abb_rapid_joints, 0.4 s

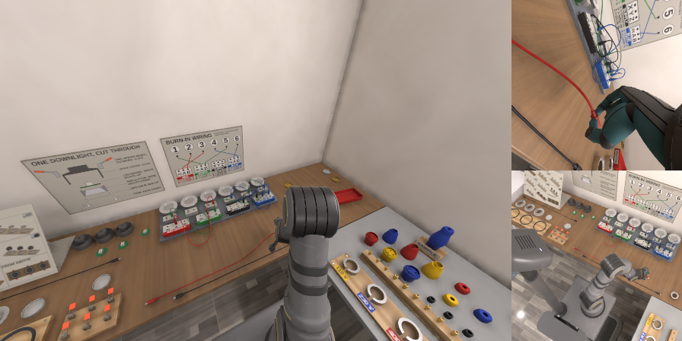R joints 26 21 -1 137 9 -26 -41, 414 -202 76, 3 -45 -89, 100 -7 7, 2, tips 14 29 90, 15 48 92, 6 38 53. Torso joints 566. Base. Camera 19 121 756, 75 -34 -57, -42 -91 0
MoveAbsJ [25.8,21.0,-1.1,137.4,9.2,-26.1,-40.8], vmax, fine, tool0;
g_MoveTo 1.5;
Set_thumb [14.2,28.8,90.4];
Set_index [15.3,48.4,91.5];
Set_middle [5.7,37.5,53.0];
Set_torso [566.5];
Set_base [0.0,0.0,0.0];

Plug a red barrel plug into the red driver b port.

MoveAbsJ [19.3,12.9,5.0,137.4,25.9,-21.0,-29.2], vmax, fine, tool0;
g_MoveTo 0.0;
Set_thumb [15.2,38.8,84.4];
Set_index [17.3,38.4,85.5];
Set_middle [5.7,37.0,53.2];
